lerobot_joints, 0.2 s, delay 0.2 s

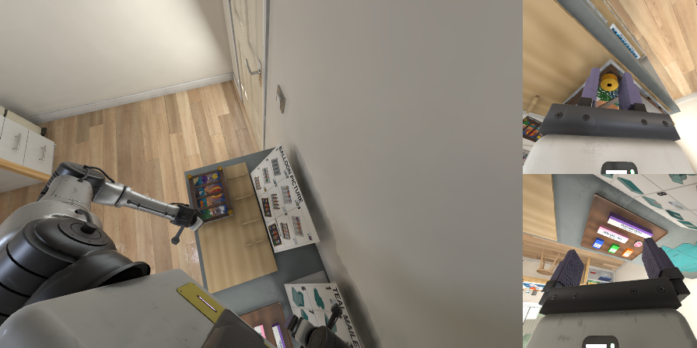R joints -48 -5 0 142 0 -106 1, 75 -210 1077, -20 7 -98, -7 -100 -6, 94. L joints 4 58 -80 99 18 -43 -114, 133 348 876, 0 0 -100, 10 100 0, 33. Torso joints 672. Base. Camera 207 31 1795, 30 20 -93, 56 -83 0
{"right_j1.pos": -48.0, "right_j2.pos": -4.6, "right_j3.pos": -0.1, "right_j4.pos": 141.6, "right_j5.pos": 0.4, "right_j6.pos": -105.6, "right_j7.pos": 0.6, "right_grip.pos": 100, "left_j1.pos": 4.0, "left_j2.pos": 58.1, "left_j3.pos": -80.5, "left_j4.pos": 99.1, "left_j5.pos": 17.5, "left_j6.pos": -43.1, "left_j7.pos": -113.7, "left_grip.pos": 35, "t1.pos": 672.3, "forward.pos": 0.0, "left.pos": 0.0, "turn_left.pos": 0.0}

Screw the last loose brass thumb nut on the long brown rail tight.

{"right_j1.pos": -47.9, "right_j2.pos": -4.6, "right_j3.pos": -0.1, "right_j4.pos": 141.5, "right_j5.pos": 0.3, "right_j6.pos": -105.5, "right_j7.pos": 0.6, "right_grip.pos": 100, "left_j1.pos": -8.8, "left_j2.pos": 55.7, "left_j3.pos": -62.5, "left_j4.pos": 99.2, "left_j5.pos": 19.5, "left_j6.pos": -45.9, "left_j7.pos": -74.1, "left_grip.pos": 35, "t1.pos": 672.7, "forward.pos": 0.1, "left.pos": 0.1, "turn_left.pos": 0.0}
